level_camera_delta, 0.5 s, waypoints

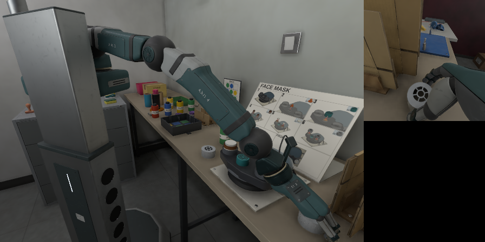R 318 392 339, 48 84 24, 29 10 -95, 74, tips 15 2 125, 21 91 126, 4 92 125. Base. Camera 420, -1 36 93, 100 3 0

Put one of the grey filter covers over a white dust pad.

R502502501500500500493t500503500i500496500m500495500 B500500500
